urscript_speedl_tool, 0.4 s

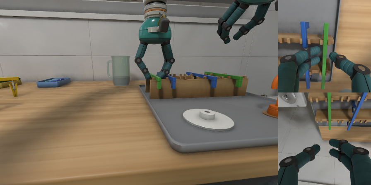R 274 -71 402, 4 72 69, -99 13 -7, 18, tips 0 -18 146, 12 17 147, -12 17 147. L 44 41 378, 0 100 0, -99 0 -11, 18, tips 0 18 145, 12 -17 146, -12 -17 147. Base. Head 0 14. Camera 1002, 0 25 97, 100 0 0

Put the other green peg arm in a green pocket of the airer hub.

speedl(in_tool([0.000, 0.000, 0.000, 0.00, 0.00, 0.00]), a=5) # right
rq_move(219) # right
set_thumb([0.000, 0.000, 0.000]) # right
set_index([0.000, 0.000, 0.000]) # right
set_middle([0.000, 0.000, 0.000]) # right
speedl(in_tool([0.000, 0.000, 0.000, 0.00, 0.00, 0.00]), a=5) # left
rq_move(245) # left
set_thumb([0.000, -0.018, 0.000]) # left
set_index([0.000, 0.013, 0.000]) # left
set_middle([0.000, 0.019, 0.000]) # left
set_base([0.000, 0.000, 0.000])
set_head([0.00, 0.00])
